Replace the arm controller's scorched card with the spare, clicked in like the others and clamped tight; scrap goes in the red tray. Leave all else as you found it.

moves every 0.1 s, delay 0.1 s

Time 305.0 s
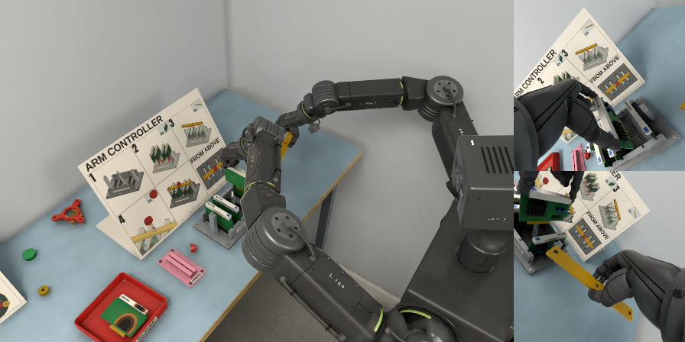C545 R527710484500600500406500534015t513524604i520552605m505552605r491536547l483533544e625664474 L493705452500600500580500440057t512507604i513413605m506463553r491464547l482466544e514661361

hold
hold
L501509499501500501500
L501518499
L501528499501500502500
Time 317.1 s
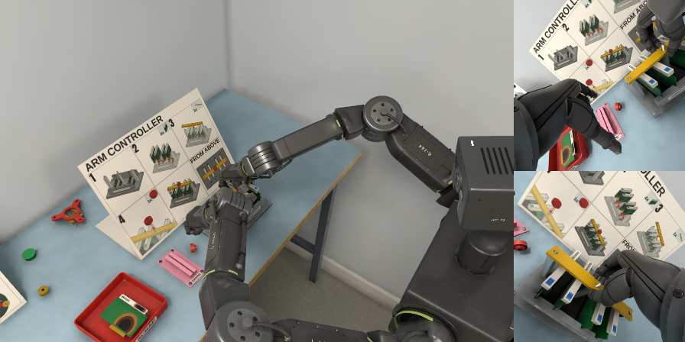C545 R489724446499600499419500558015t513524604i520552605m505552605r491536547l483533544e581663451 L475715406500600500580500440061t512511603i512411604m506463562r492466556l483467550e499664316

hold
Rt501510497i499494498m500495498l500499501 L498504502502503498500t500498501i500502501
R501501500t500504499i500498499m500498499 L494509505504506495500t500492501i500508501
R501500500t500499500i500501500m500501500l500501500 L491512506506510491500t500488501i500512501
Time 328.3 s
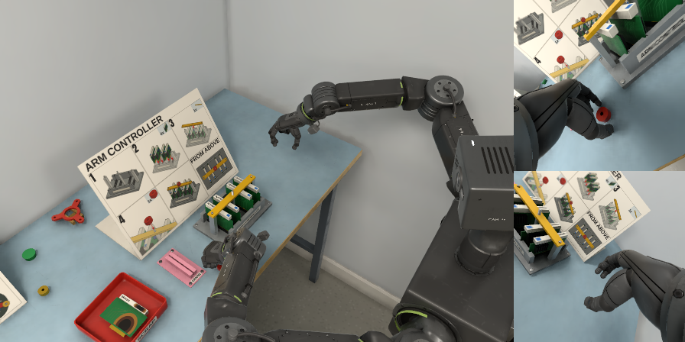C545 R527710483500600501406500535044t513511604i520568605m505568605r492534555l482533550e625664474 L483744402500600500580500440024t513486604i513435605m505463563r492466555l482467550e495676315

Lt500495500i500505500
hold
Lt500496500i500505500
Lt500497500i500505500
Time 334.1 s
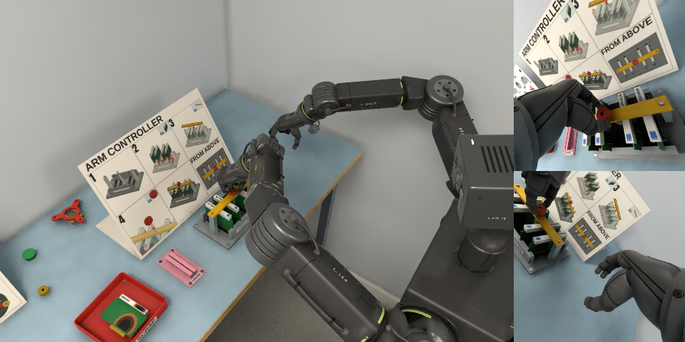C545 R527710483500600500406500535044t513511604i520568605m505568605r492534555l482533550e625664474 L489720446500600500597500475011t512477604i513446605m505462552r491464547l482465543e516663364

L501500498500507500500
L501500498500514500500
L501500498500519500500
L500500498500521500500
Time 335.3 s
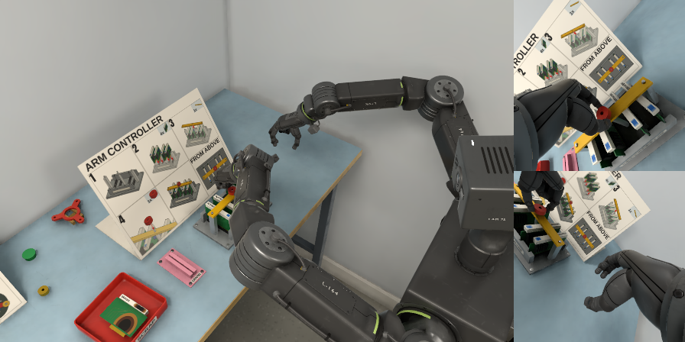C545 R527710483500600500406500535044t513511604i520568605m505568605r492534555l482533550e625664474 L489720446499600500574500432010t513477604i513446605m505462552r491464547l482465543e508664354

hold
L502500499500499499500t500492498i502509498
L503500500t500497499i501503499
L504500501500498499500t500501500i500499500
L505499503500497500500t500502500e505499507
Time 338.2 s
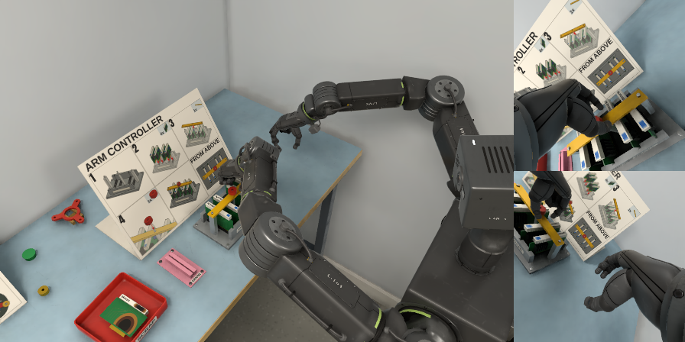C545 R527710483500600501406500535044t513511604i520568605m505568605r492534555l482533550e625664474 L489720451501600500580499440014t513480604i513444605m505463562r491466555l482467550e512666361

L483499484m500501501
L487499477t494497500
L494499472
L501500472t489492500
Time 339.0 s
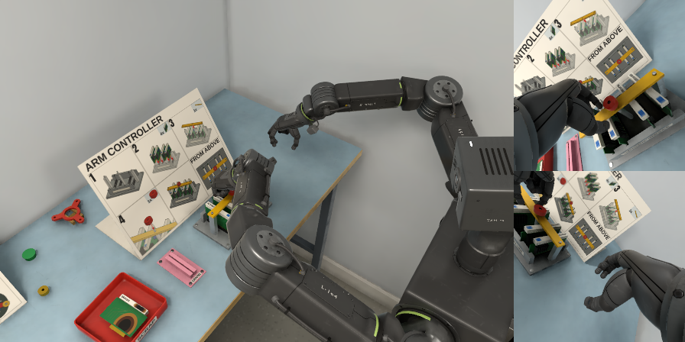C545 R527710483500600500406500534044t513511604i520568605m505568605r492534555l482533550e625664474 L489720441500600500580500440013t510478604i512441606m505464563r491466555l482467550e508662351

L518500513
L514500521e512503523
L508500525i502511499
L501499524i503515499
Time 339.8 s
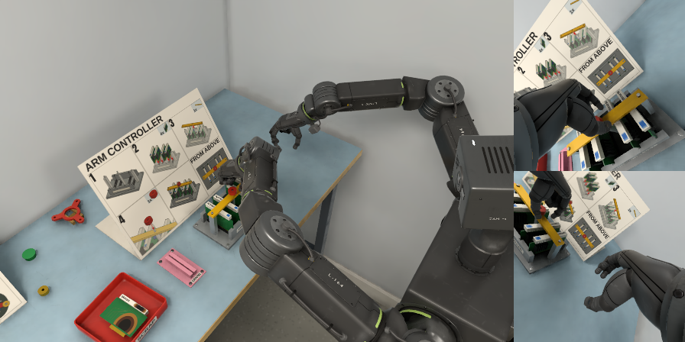C545 R527710483500600501406500535044t513511604i520568605m505568605r492534555l482533550e625664474 L490720451501600500580499440013t512480604i513445604m505464563r491466555l482467550e513665361

L483499483
L488500476
L494500472t490495499
L501500472t489491499e492488479
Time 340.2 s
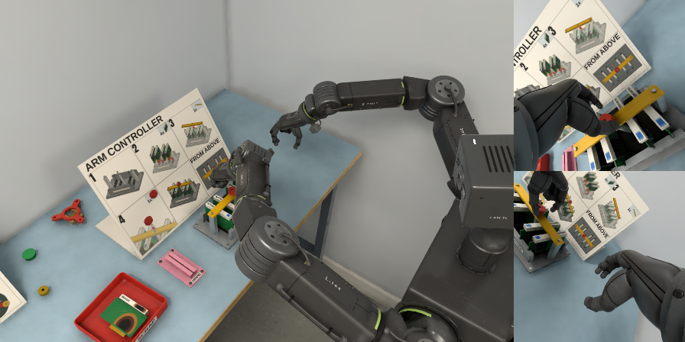C545 R528710484500600500406499535044t513511604i520568605m505568605r492534555l482533550e625664474 L486720447500600500580500440023t522488605i513441605m505464563r491466555l482467550e510666358

L511500480t489488498e496488485
L521499488t498497500
L525498498t501501500
L524499506
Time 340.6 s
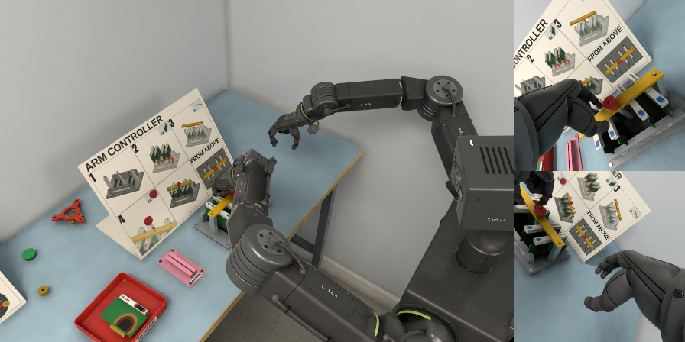C545 R527710483500600501406500534044t513511604i520568605m505568605r492534555l482533550e625664474 L490720441500600500580500440013t511479604i513441605m505464563r491466555l482467550e508661351

L518499514
L515499521
L508500525i502511499
L501500524i503515499
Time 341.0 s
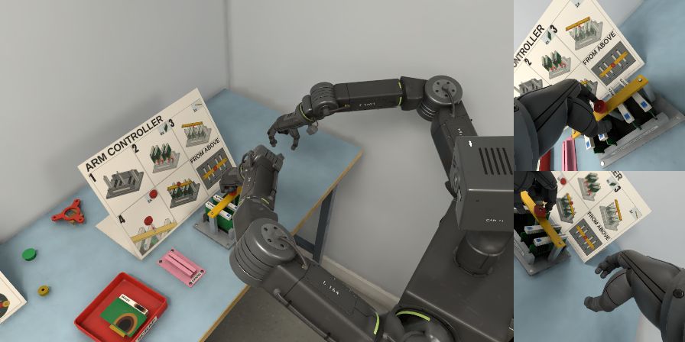C545 R526710483500600501406500534044t513511604i520568605m505568605r492534555l482533550e625664474 L493720445500600500580500441020t512480604i511431606m505464563r491466555l482467550e510661355

L489499517i502514498
L480499509i500502500
L475500499i499498500
L477500491e496503496
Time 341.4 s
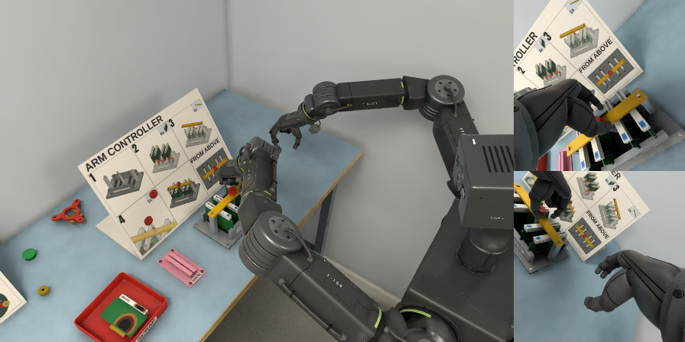C545 R527710483500600501406500535044t513511604i520568605m505568605r492534555l482533550e625663474 L490720451501600500580499440013t512480604i513444605m505464563r491466555l482467550e512665361

L483500483i500498500
L487499477
L494500473t490495500
L501500473t487491499
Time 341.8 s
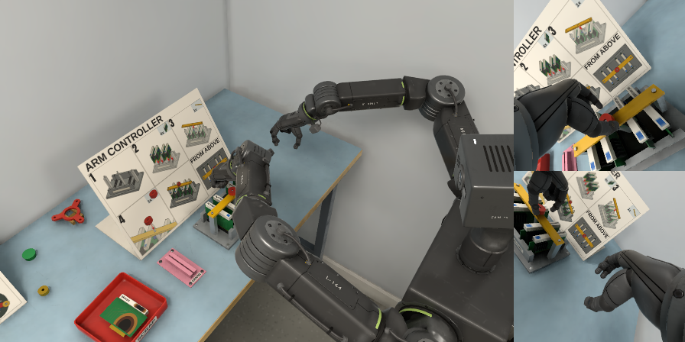C545 R528710483500600500406499535044t513511604i520568605m505568605r492534555l482533550e625664474 L486720446500600500580500440023t519488605i513442605m505464563r491466555l482467550e509664356

L511500479t489488499
L521499487t498496499
L525498497t502500500
L525499506
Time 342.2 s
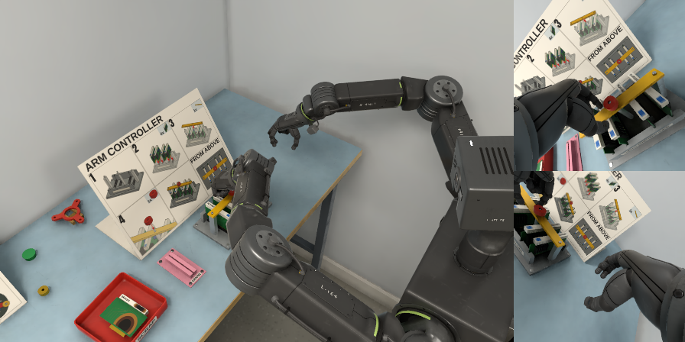C545 R527710483500600500406500534044t513511604i520568605m505568605r492534555l482533550e625664474 L489720441500600500580500440012t510478604i513442605m505464563r491466555l482467550e507662351

L518500514t502502500
L514500521
L508500526i502510500e512507525
L502499524i503515499
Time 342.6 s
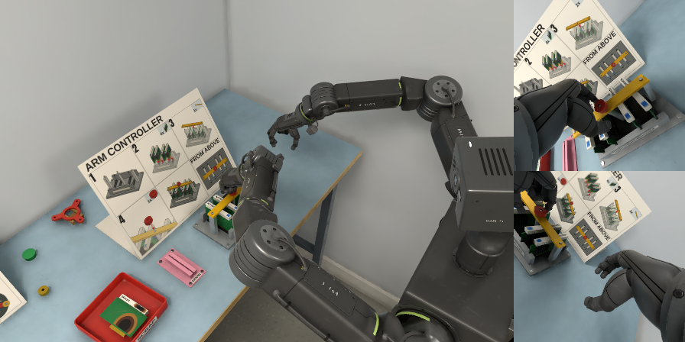C545 R526710483500600501406500534044t513511604i520568605m505568605r492534555l482533550e625664474 L493720445500600500581500441020t512480604i511430606m505464563r491466555l482467550e509662354

L498498515i502514499
L496499506t500500501i500503500
Li499498500
hold
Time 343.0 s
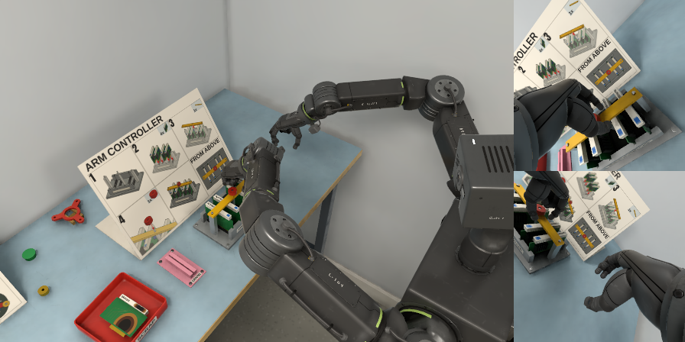C545 R527710483500600501406500535044t513511604i520568605m505568605r492534555l482533550e625664474 L493720450501600500580499440014t512480605i513444605m505464563r491466555l482467550e512664360

hold
hold
Li500499500
L499499499
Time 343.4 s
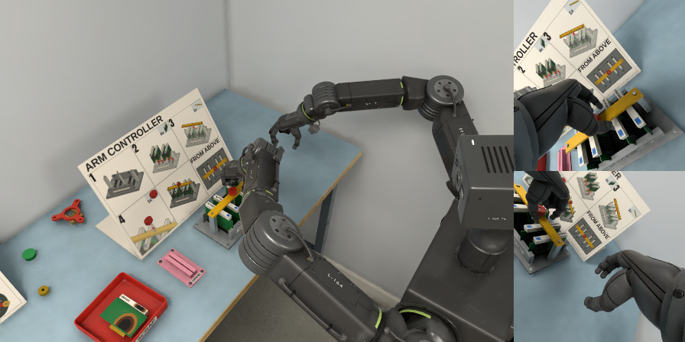C545 R527710483500600500406500535044t513511604i520568605m505568605r492534555l482533550e625664474 L493720450500600500580500440015t512480605i512442605m505464563r491466555l482467550e512664360

L492499500
L484499502
L479499498500500501500
L478499491
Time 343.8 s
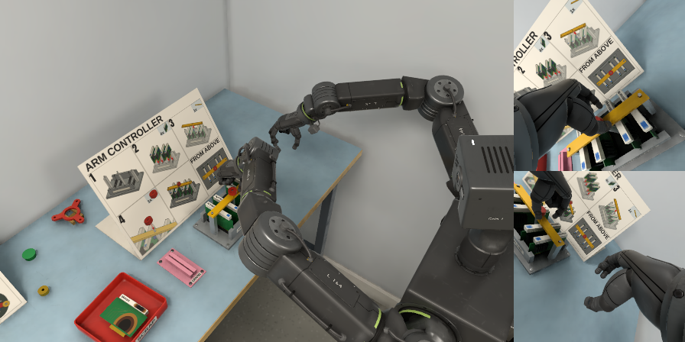C545 R527710483500600501406500535044t513511604i520568605m505568605r492534555l482533550e625664474 L490720451500600500580500440015t512480605i513441605m505464563r491466555l482467550e512665361

L482500483
L487500476t495497499
L494500472t490495499
L501500472t488492498e491491478
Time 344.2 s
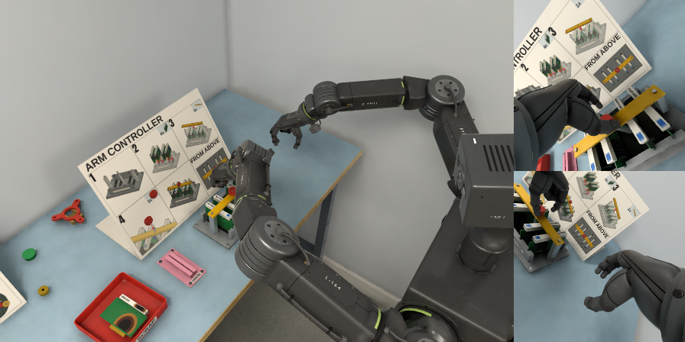C545 R528710484500600500406499535044t513511604i520568605m505568605r492534555l482533550e625664474 L486720447500600500580500440023t524489605i513441605m505464563r491466555l482467550e510666358

L511500479t488488497e496489484
L521500488t497496499e500490492
L526499498t500501501e504493501
L525499506e506497509
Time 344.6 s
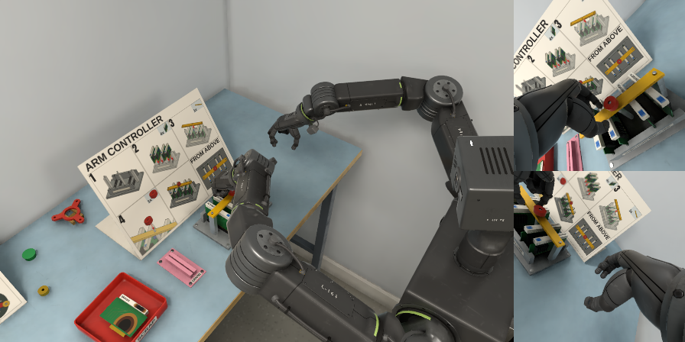C545 R527710483500600500406500534044t513511604i520568605m505568605r492534555l482533550e625664474 L489720441499600500580501440013t510478603i513441605m505464563r491466555l482467550e508662351

L518499514t502502501e509501516
L514499521i501505500
L508499525i502511500
L500499524i503516499
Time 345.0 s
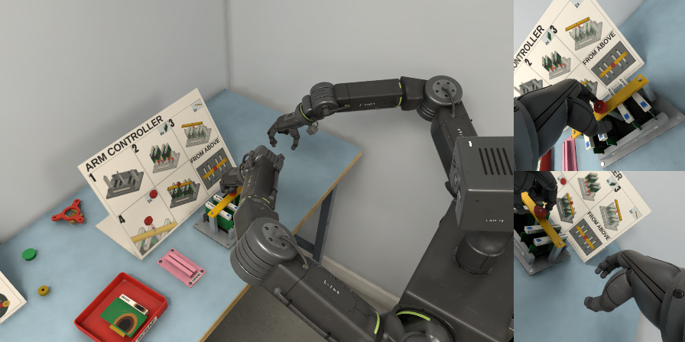C545 R527710483500600501406500534044t513511604i520568605m505568605r492534555l482533550e625664474 L494720446500600500580500440019t512480605i511433606m505464563r491466555l482467550e511662357

L488499516i502514499
L479500509i500503500
L476501500i499497500
L477500492
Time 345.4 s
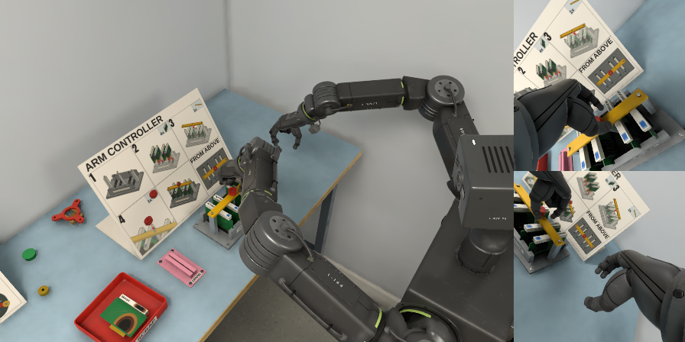C545 R527710483500600501406500535044t513511604i520568605m505568605r492534555l482533550e625664474 L490720451500600499580500440013t512481605i513445605m505464563r491466555l482467550e512665361

L483499483i500497500
L487499476t495496499
L494500472t490494499e490491478
L501500472t489491499
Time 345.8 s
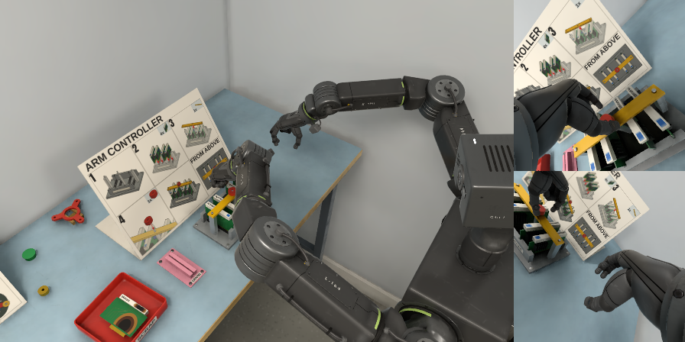C545 R528710484500600500406499535044t513511604i520568605m505568605r492534555l482533550e625664474 L486720447500600500580500440024t523489605i513441605m505464563r491466555l482467550e510666358

L511500479t489487498
L521499488t498496500
L525498498t500501500
L525499506
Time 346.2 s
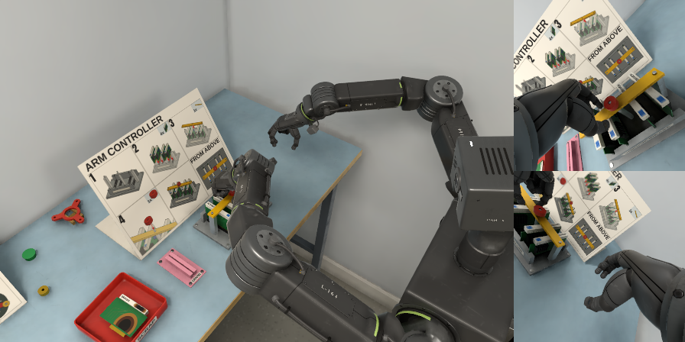C545 R527710483500600500406500534044t513511604i520568605m505568605r492534555l482533550e625664474 L489720441499600500580501440012t510478604i513441605m505464563r491466555l482467550e508662351

L518500513t502502500
L514500521
L508500525i502511499
L500499524i503515499
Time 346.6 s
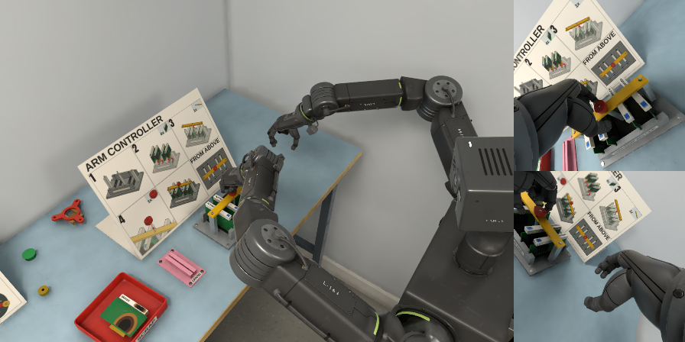C545 R527710483500600501406500534044t513511604i520568605m505568605r492534555l482533550e625664474 L494720446500600500580500440019t512480604i512433606m505464563r491466555l482467550e511663357

L489499517i502514498
L480499509i500503500e504510512
L476500499i499498500
L477500492i499496501
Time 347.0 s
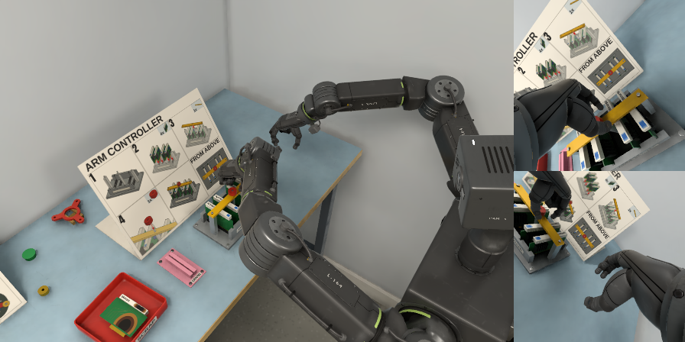C545 R527710483500600501406500535044t513511604i520568605m505568605r492534555l482533550e625664474 L490720451500600499580500440013t513480604i513445605m505464563r491466555l482467550e512665361

L482499483
L487499477t494497500
L494500473t490495500
L501500472t488492500
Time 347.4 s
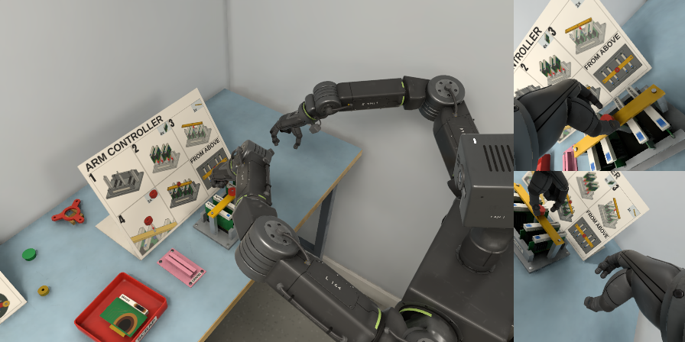C545 R528710484500600500406499535044t513511604i520568605m505568605r492534555l482533550e625664474 L486720447500600500580500440023t523489605i512441605m505464563r491466555l482467550e510665358

L511500479t488488498
L521499488t497496499e500490492
L526499498t501500500e504492501
L524499506e507496509
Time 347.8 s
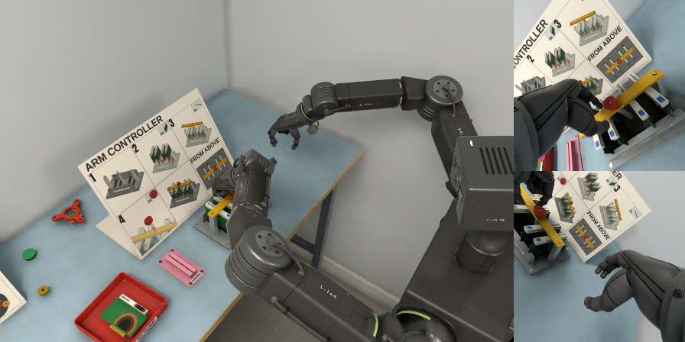C545 R527710483500600500406500534044t513511604i520568605m505568605r492534555l482533550e625664474 L489720441499600500580501440013t510478604i512441605m505464563r491466555l482467550e507662351

L518500513e509501516
L514500521t501501500
L508499525i502511499
L500499524i503515499
